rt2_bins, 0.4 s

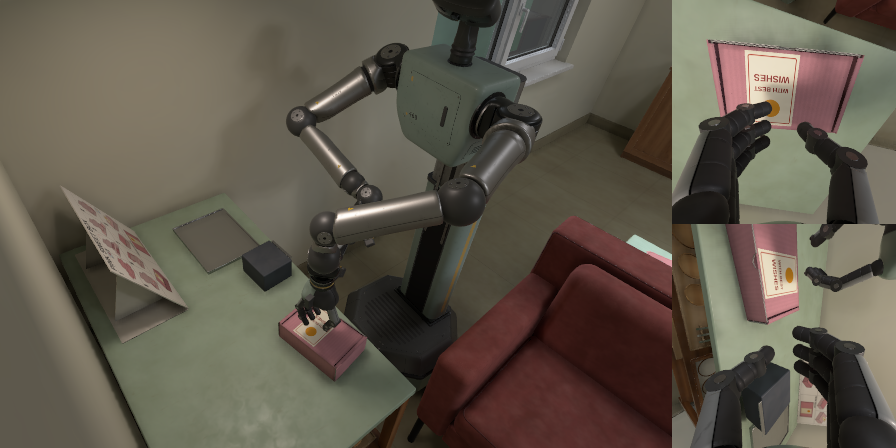R 519 73 929, 79 23 -57, 55 15 82, 21, tips 0 -20 145, 23 19 147, 0 18 147, -23 18 146. L 637 222 911, 1 0 -100, -28 96 0, 30, tips 0 25 145, 23 -23 147, 0 -23 146, -23 -23 147. Base. Camera 1028 762 1824, -46 -60 -65, -82 56 7

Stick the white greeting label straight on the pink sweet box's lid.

0 128 129 128 128 128 128 214 128 128 128 128 128 128 128 128 128 128 128 128 85 193 150 120 105 127 195 128 128 128 128 128 128 128 128 128 128 128 128 128 128 128
